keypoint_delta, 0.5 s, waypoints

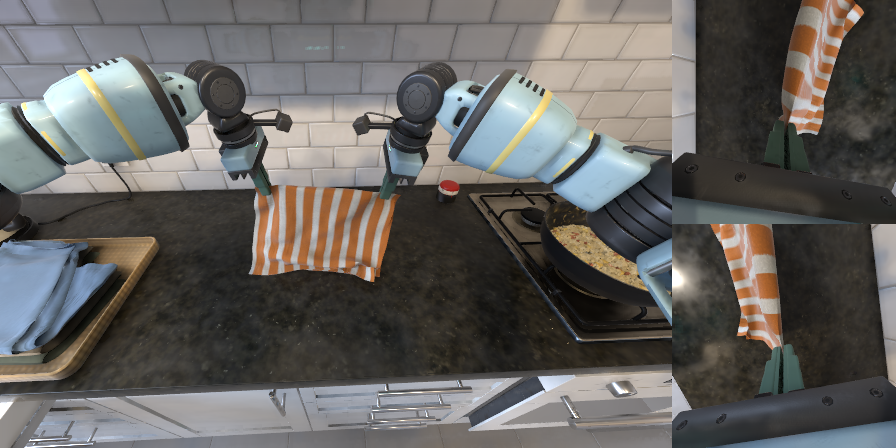R 107 303 442, -14 98 17, 3 -17 99, 2. L -154 301 453, 15 97 16, -3 17 -99, 3. Base. Head 0 42. Camera 1410, 0 67 74, 100 0 0

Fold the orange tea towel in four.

R504441516490498503488499494 L493441498509498507507500498
